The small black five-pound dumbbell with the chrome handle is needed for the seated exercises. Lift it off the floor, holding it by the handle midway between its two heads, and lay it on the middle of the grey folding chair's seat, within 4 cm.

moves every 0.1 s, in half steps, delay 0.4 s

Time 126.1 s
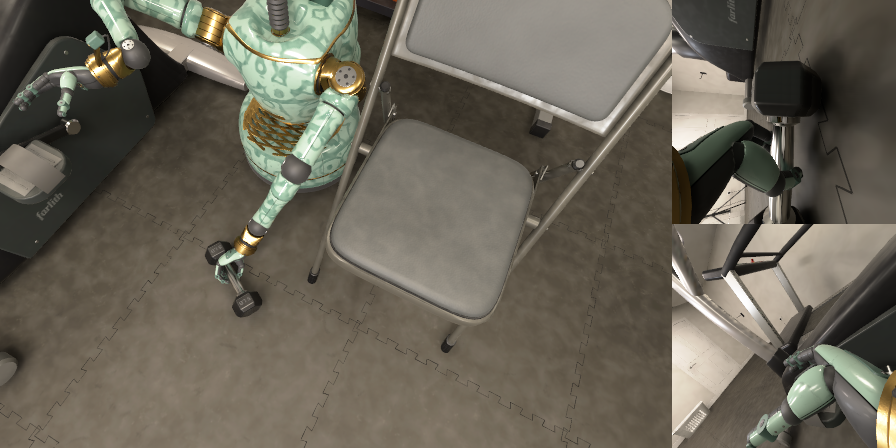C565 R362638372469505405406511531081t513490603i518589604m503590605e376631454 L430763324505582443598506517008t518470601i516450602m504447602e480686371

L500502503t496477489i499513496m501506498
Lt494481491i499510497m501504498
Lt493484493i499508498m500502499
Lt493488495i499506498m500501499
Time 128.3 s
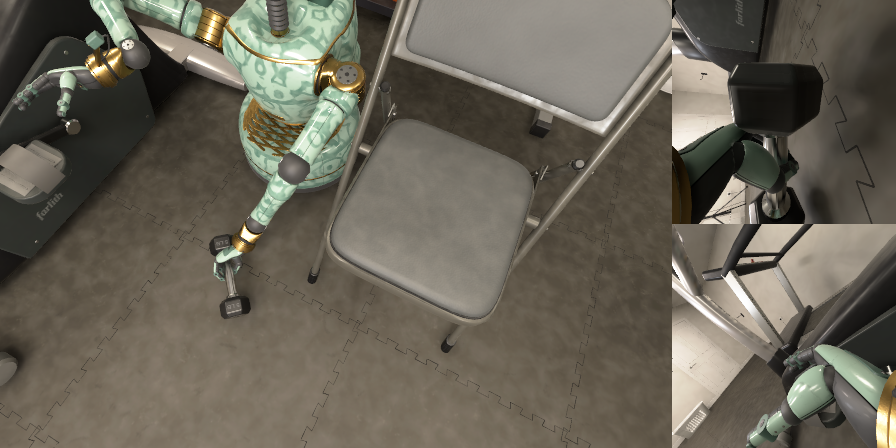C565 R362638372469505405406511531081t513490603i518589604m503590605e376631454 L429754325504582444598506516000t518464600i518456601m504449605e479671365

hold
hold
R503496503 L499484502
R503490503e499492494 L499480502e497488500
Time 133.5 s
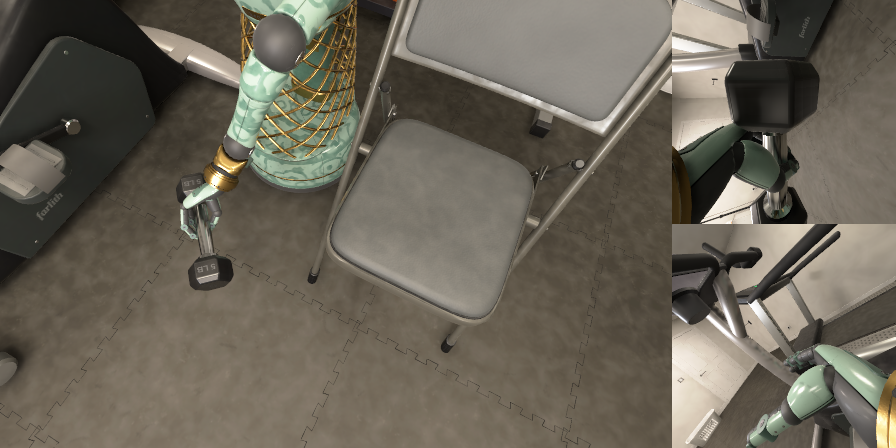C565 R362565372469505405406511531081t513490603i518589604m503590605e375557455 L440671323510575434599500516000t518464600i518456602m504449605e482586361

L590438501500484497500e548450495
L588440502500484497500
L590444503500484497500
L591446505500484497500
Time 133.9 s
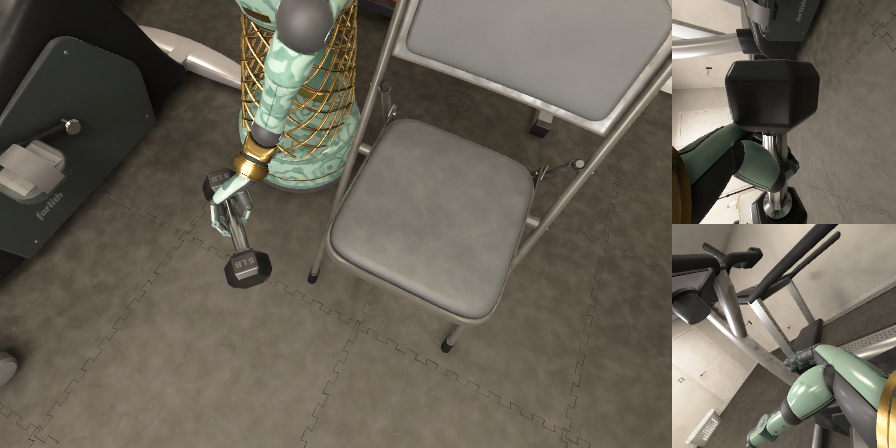C565 R362564371469505405406511531081t513490603i518589604m503590605e375558455 L459660321519573435597497525000t518464600i518456602m504449605e493574357

L592450507498482499500
L593454509498480499500
R499500504 L595462513501480498500
L597468514501478498500
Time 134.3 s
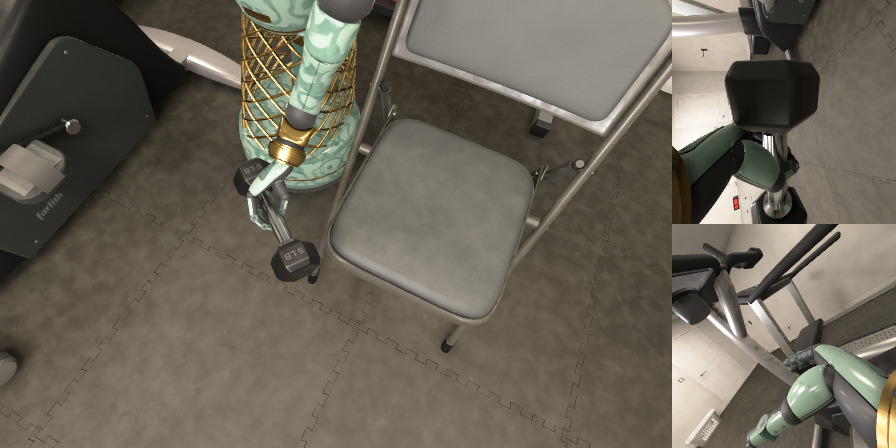C565 R362564371469505405406511531081t513490603i518589604m503590605e375558455 L480650321527573438593496536000t519464600i518456602m504449605e506563358

L597474514500476497500
L598478515500476497500e554482526
L597482520500476497500e553486527
L597482520498474499500
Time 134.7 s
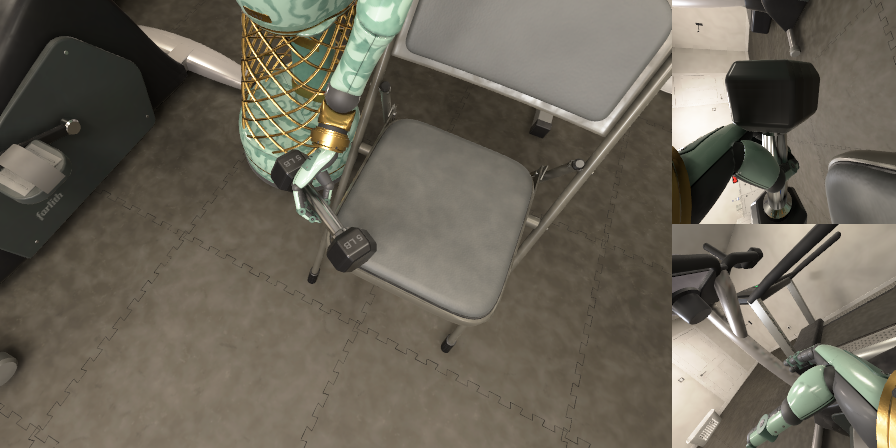C565 R362564371469505405406511531081t513490603i518589604m503590605e375558455 L501644323536574443587495549000t518464600i518456602m504449605e520556362

L597484520498474499500
L597484520500474497500
L596486521500474497500
L592488520500474497500
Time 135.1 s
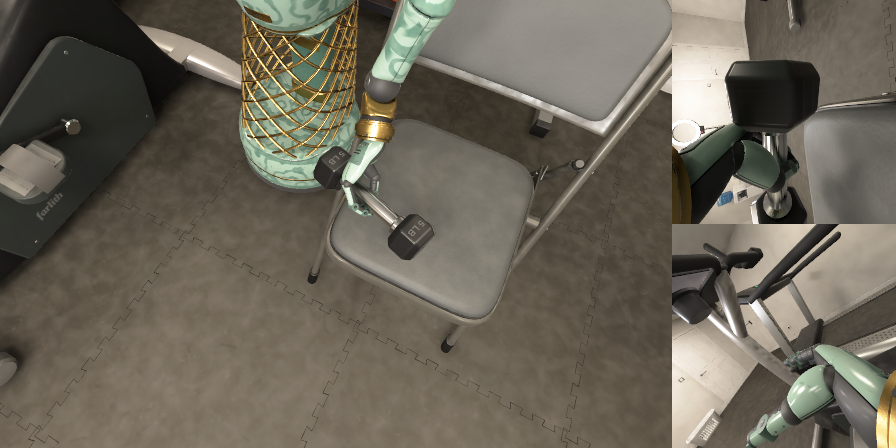C565 R363564371469505405406511531081t513490603i518589604m503590605e375558455 L523642326546573450577495564000t519464600i518456602m504449605e533554368

L575508519500480497500
L553528514500486497500
L526538509501492498500
L509536505
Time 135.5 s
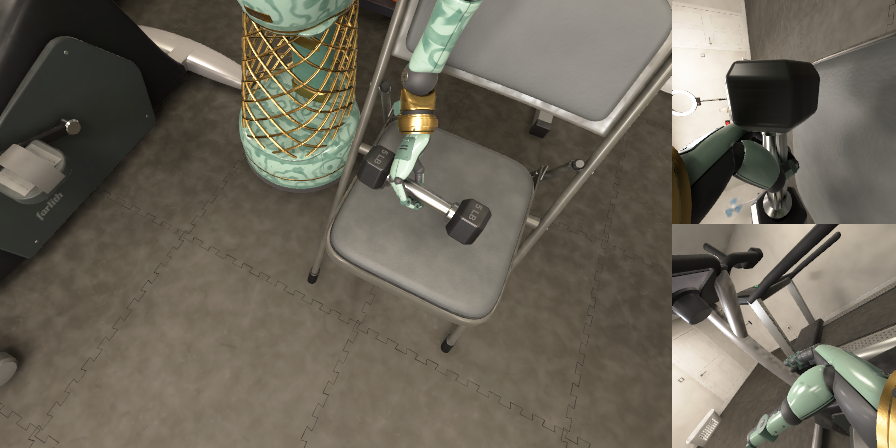C565 R363564371469505405406511531081t513490603i518589604m503590605e375558455 L544642330555573460564495577000t519464600i518456602m504449605e540553373

L499524504e521544499
L496512505498500499500e517532504
L496498505e504516501
Le500506497
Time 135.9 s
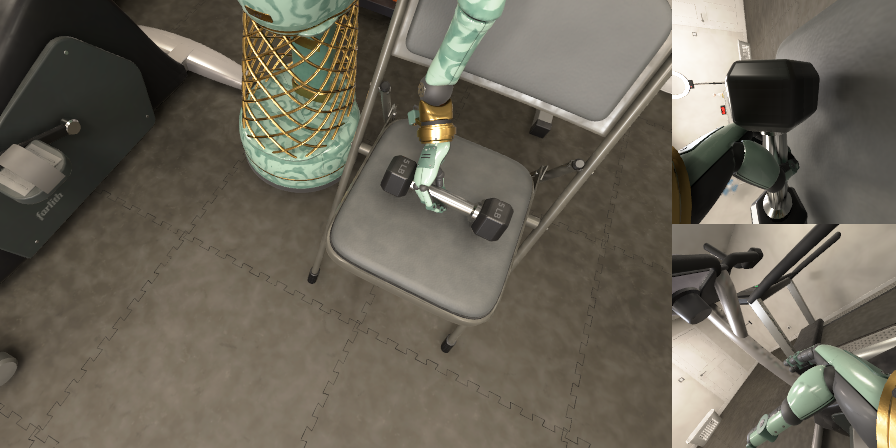C565 R363564371469505405406511531081t513490603i518589604m503590605e375558455 L552652331557574464558494581000t519464600i518456602m504449605e546562372

hold
hold
L500500503t500481490i498512494m500510495
L500498503t500493497i499504498m500503498
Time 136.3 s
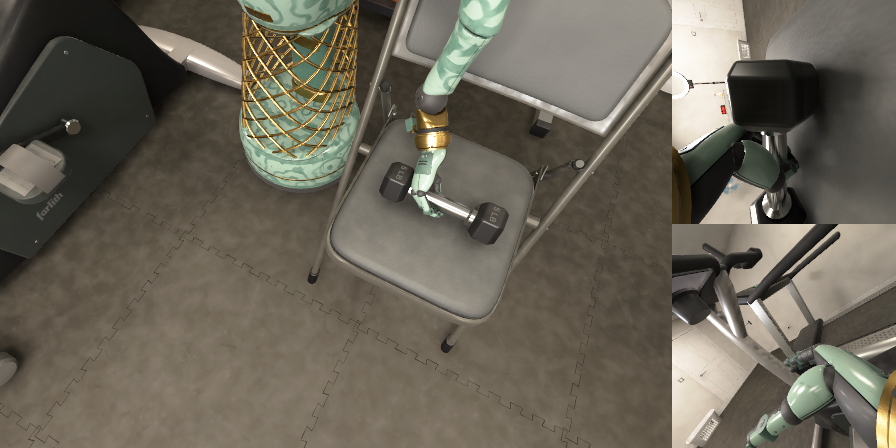C565 R362564372469505405406511531081t513490603i518589604m503590605e375558455 L552655331558573463558494581000t518464600i518456602m504450605e548566372

L500494503t500501500i499499500m500499500
L499494502
L499492502t499501500i499499500m500499500
L500490503t499499500
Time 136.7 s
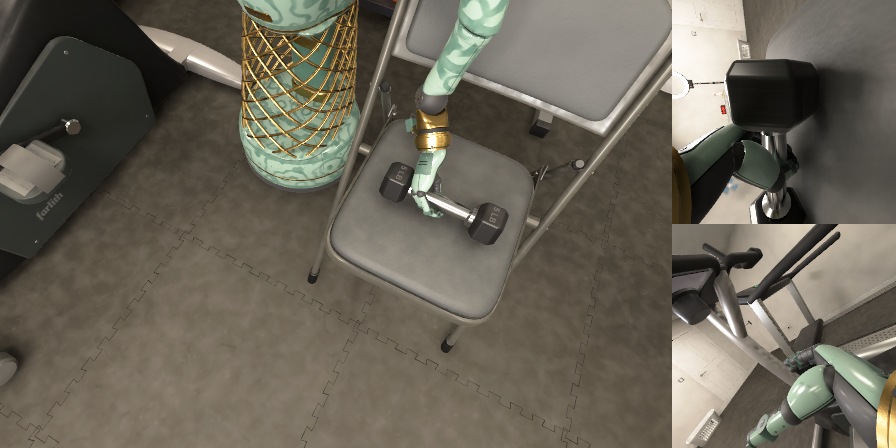C565 R362564372469505405406511531081t513490603i518589604m503590605e375558454 L552655332558573464558494581000t519465600i521457601m503450605e548566372

L500490503t498506501i500493501m500494499
L499488502t496508502i500491502m500495499
L497486503t493520502i500479502m500486499
L499488502t493528501i499472501m500481499
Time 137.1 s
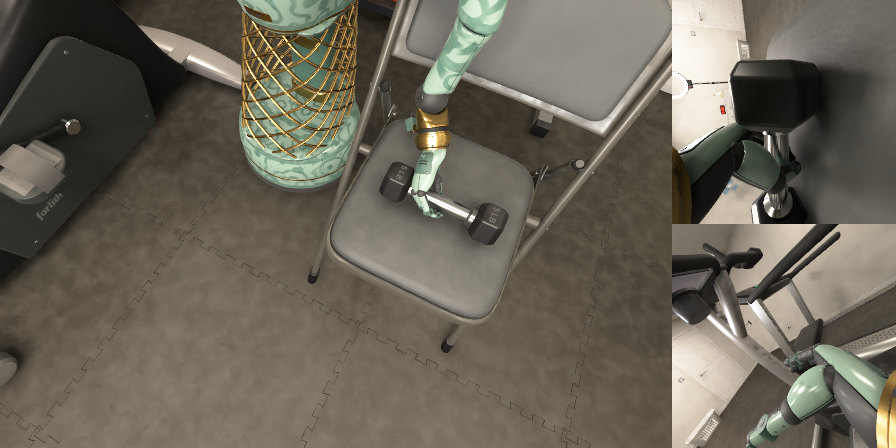C565 R362564372469505405406511531081t513490603i518589604m503590605e375558454 L552654331558573464558494581005t519467601i519453602m503447606e548566372

L499484502i499483501m500487500
L499474502t499509500i499495500m500495500
L497456500t501499500i500503500
L494442498t501496501i500503500m500501501e462444505
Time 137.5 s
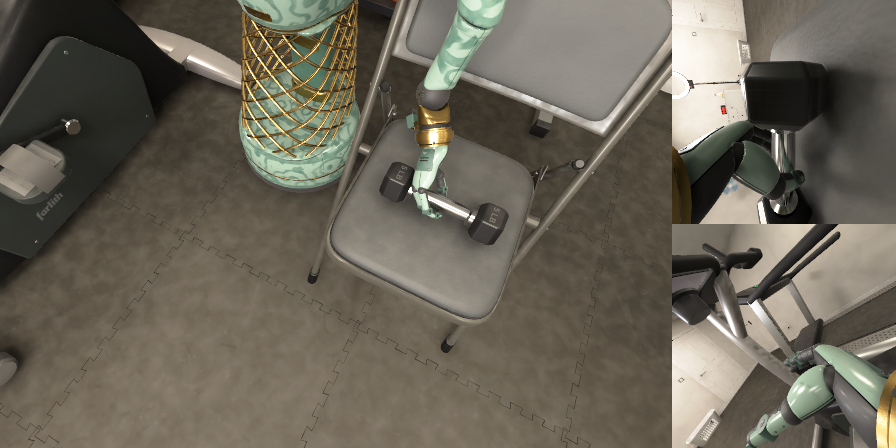C565 R362564372469505405406511531081t513490603i518589604m503590605e375558454 L552652331558573463558494581041t513486604i519432605m503432605e547563372

L479434494e446438503
L464432491m500501500e441438509
L455438489
L456450488
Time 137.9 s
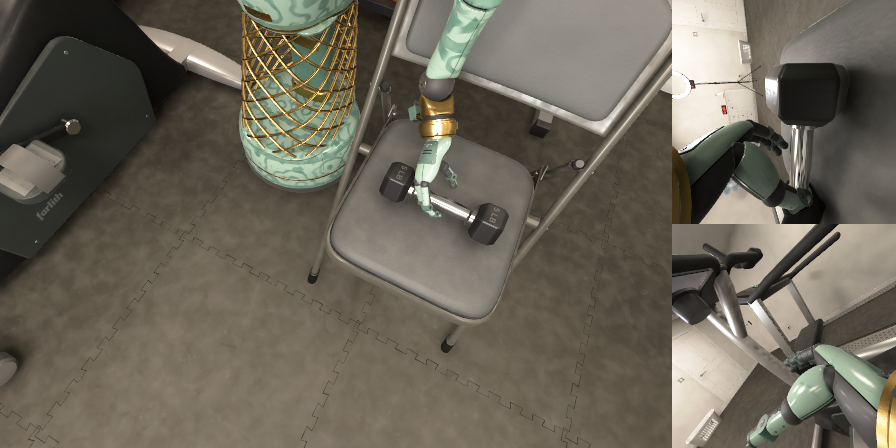C565 R362564372469505405406511531081t513490603i518589604m503590605e376557454 L551643331558573464558494581055t513495604i518427605m503427605e541554373

L465462489
L474474494
L486486499
hold
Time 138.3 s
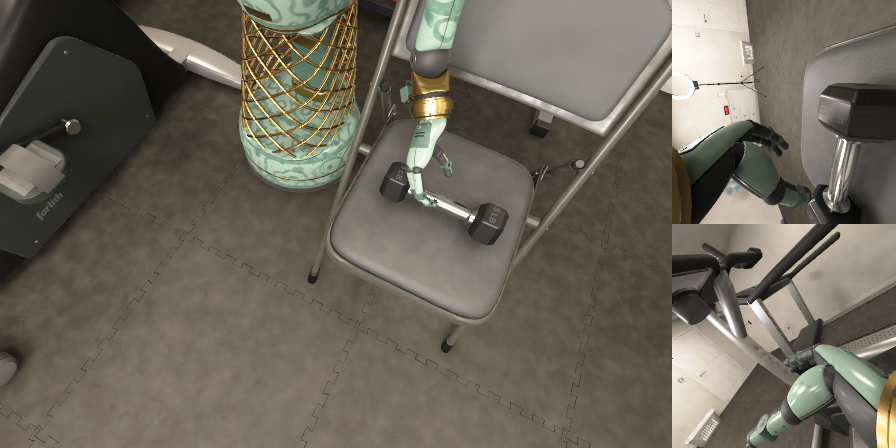C565 R362564372469505405406511531081t513490603i518589604m503590605e375557454 L542630328558573464558494581053t513494605i518428605m503428605e529543376

hold
hold
hold
hold
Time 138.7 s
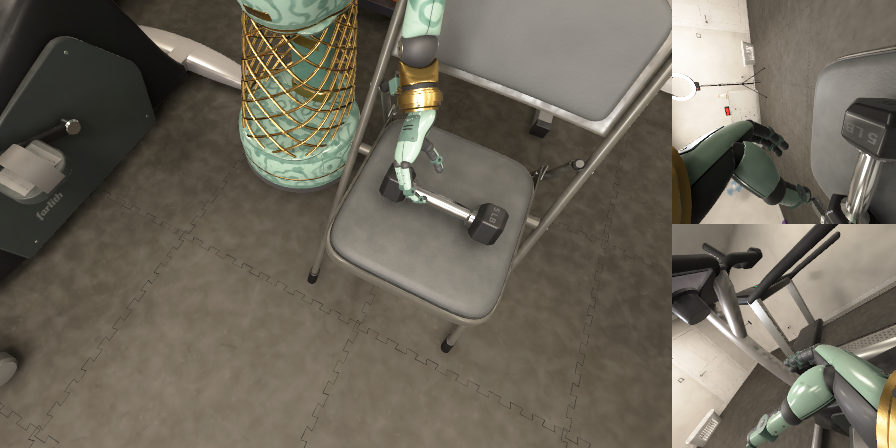C565 R362564372469505405406511531081t513490603i518589604m503590605e375557454 L538626328558573464558494581053t513494605i518428605m503428605e525540377

hold
hold
hold
hold
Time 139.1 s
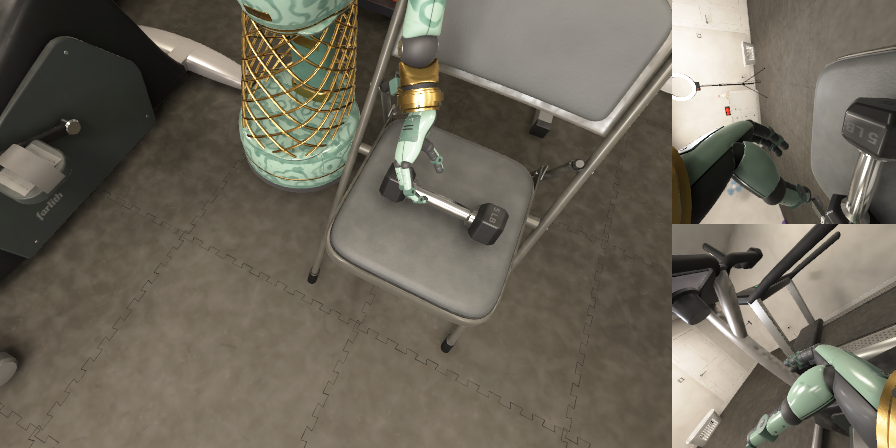C565 R362564372469505405406511531081t513490603i518589604m503590605e375557454 L539626328558573464558494581053t513494605i518428605m503428605e525540377

hold
hold
hold
hold
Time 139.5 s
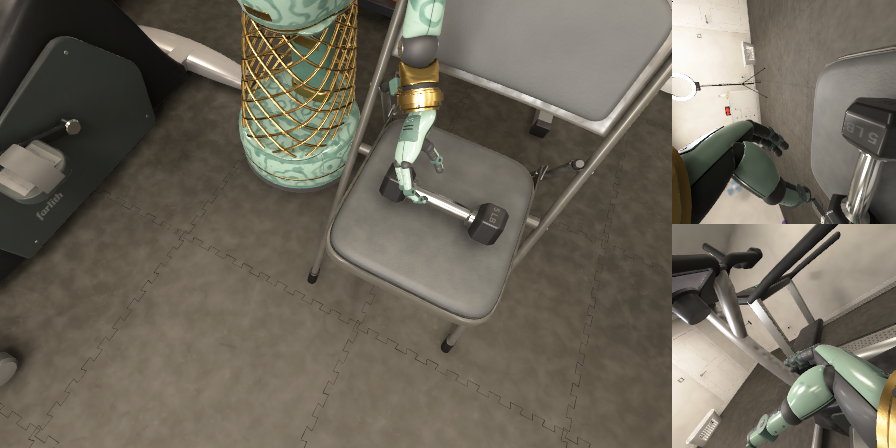C565 R362564372469505405406511531081t513490603i518589604m503590605e375557454 L539626328558573464558494581053t513494605i518428605m503428605e525540377

done
